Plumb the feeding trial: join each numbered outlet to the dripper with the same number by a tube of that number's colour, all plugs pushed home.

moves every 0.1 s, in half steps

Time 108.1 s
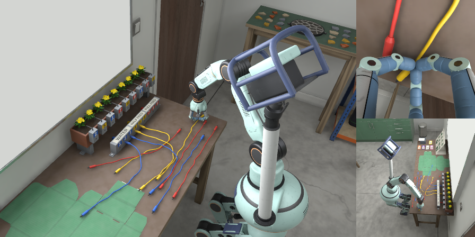C541 R551807606514599508417507555001t500490635i507505635m494504634e573683547

Rt500500498i496497498m506496499
Ri498498498
Rt500511493i487493490m511493490
Rt500521484i476487475m521488475
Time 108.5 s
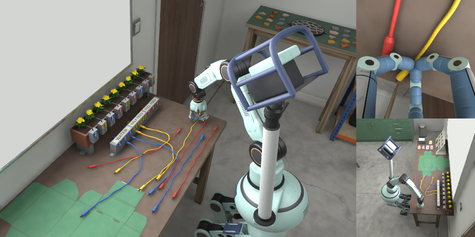C541 R551807606514599508417507555000t500489634i507503634m496503634e573683547

Rt500528474i469483458m528484459
Rt500526476i470483462m526483463
Rt500524478i471484465m526483466
R500502500i471484466m525483467
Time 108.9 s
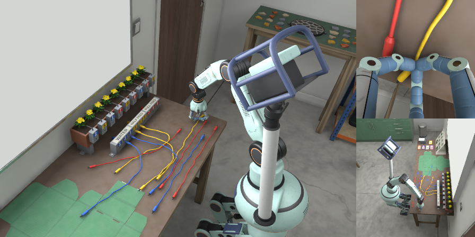C541 R551807606514599508417507555000t500491634i507504634m497504634e573683547

Rt500521482i475486472m522485473
Rt500517486i478488479m518487480
Rt500519484i477487476m520486477
R500504500t500521481i474485471m523485472
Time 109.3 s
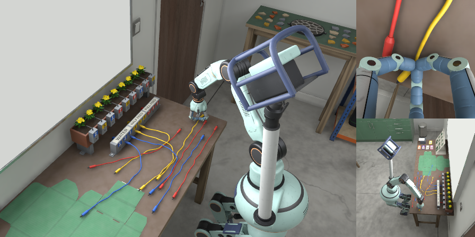C541 R551807606514599508417507555000t500491634i507504634m497504634e573683547

Rt500523479i472484467m525484468
Rt500525476i470483462m527482463
Rt500527473i468482458m528481459
hold
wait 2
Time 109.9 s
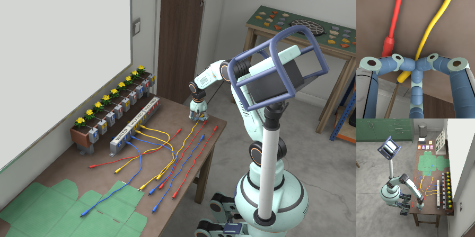C541 R551807606514599508417507555000t500491634i507504634m497504634e573683547

R500500500
R500494500
R500484500t500526474i469482459m528482460
R500474500t500524478i471483465m526483466
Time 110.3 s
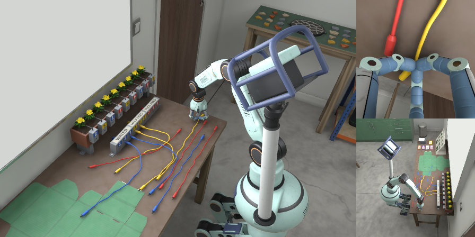C541 R551805606514599508417507555000t500491634i507504634m497504634e573683546

R500470500t500521482i474485472m523485473
R500470500t500517486i478487478m519487479
R500478500t500515488i480489482m516488483
hold
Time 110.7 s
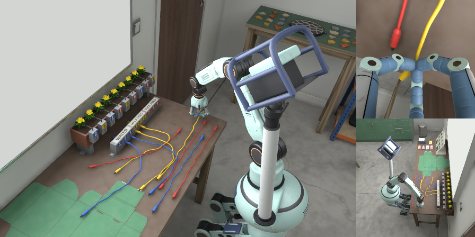C541 R551800606513599508417507555000t500491634i507504634m497504634e575680544

hold
hold
R503496512500496500500
R506492525500490500500
R503486540500478500500
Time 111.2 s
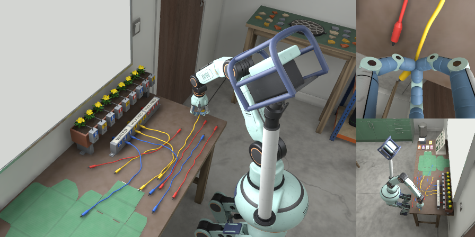C541 R552799609513599509415507552000t500491634i507504634m497504634e575680545

R496480548502466500500
R483476543502454502500
R465476528502446502500
R448482505502442502500
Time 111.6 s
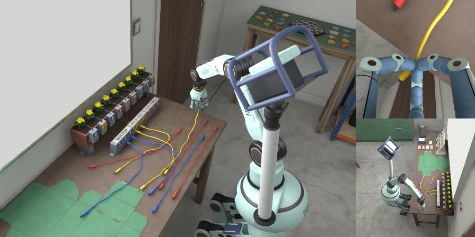C541 R548794618509599514403506522000t500491634i507504634m497504634e576681546

R437488483502440502500
R433494468503442503500t500517487i479488480m518487481
R434498459501442504500
R435502455500442502500t500519484i476486475m521486476
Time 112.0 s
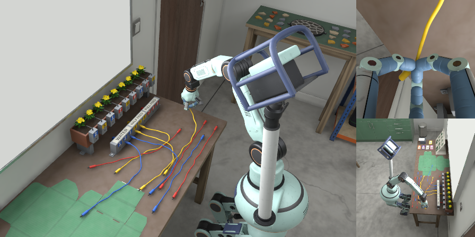C541 R533792612500599517403504478000t500491634i507504635m497504634e573680542

R436504451500442502500t500517486i479488479m518487480
R436504451499440504500t500519484i476486475m521485476
R436506451499442504500t500521481i474485471m523484472
R436508451499442504500t500524478i471483466m525483467
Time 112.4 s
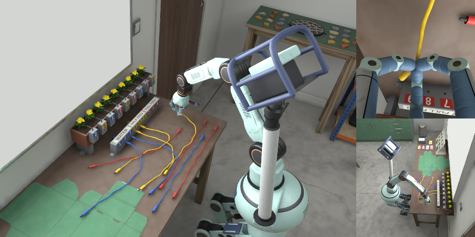C541 R519793601491598515422502438000t500491634i507504634m497504634e570679538

R435510449498442502500t500523478
R431512450498450502500t500520482i475485473m522485474
R425516449498458502500t500517486i479487479m518487480
R426520451498468502500t500515488i480488482m517488483
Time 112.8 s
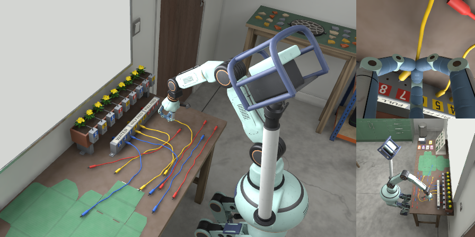C541 R503796589485598510451501413000t500491634i507504635m497505634e565682536

R431520458498482502500t500517486i479488479m518487480
R444518467500492502500t500516487i480488481m517488482
R456514479
R473510490
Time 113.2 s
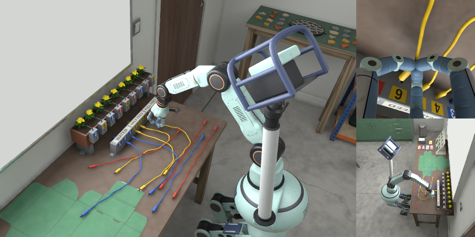C541 R491800582483598509459501409000t500491634i507504635m497505634e558686535

R485506497
R494504499
hold
hold
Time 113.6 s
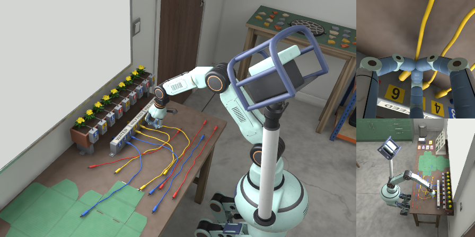C541 R489801581483598509459501409000t500491634i507504635m497505634e557688535

hold
R498500502498496500500
R497502505498492500500
R497504505
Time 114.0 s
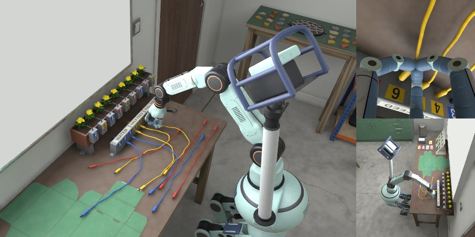C541 R488801582482598507461500408000t500491635i507504635m497505634e557688536

R494504501
R492504500
R490504500
R492504502500500502500
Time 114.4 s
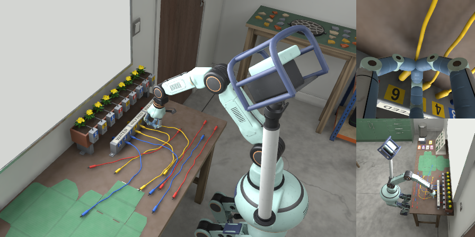C541 R487802582482598507462500408000t500491635i507504635m497505634e556689536

R492504502501500504500
R493500504504500509500
R491496504507500513500t500517486i479488479m518487480
R491494506507500515500t500519484i476486475m521485476
